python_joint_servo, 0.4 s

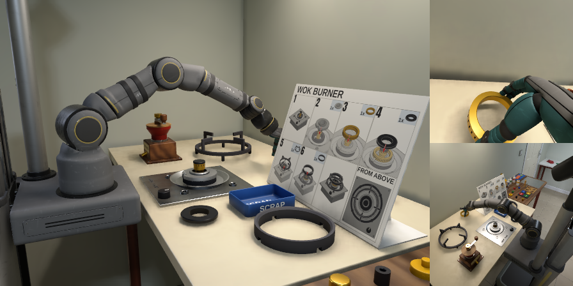R joints -14 56 -8 63 -28 24 80, 715 77 902, 26 26 -93, 77 -64 4, 76, tips 12 -8 104, 18 79 106, 3 80 105. Torso joints 542. Base. Camera 31 -932 1222, 37 90 -23, 92 -38 -1
arm.servo_j([-0.246, 0.971, -0.145, 1.093, -0.492, 0.427, 1.405])
arm.gripper.move(0.076)
arm.move_thumb(0.012, -0.008, 0.104)
arm.move_index(0.018, 0.079, 0.106)
arm.move_middle(0.003, 0.080, 0.105)
torso.move(0.542)
base.move(0.000, 0.000, 0.000)

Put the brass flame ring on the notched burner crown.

arm.servo_j([-0.229, 0.910, -0.115, 1.117, -0.484, 0.452, 1.356])
arm.gripper.move(0.061)
arm.move_thumb(0.015, 0.038, 0.103)
arm.move_index(0.017, 0.049, 0.103)
arm.move_middle(0.004, 0.064, 0.104)
base.move(0.000, 0.000, -0.001)
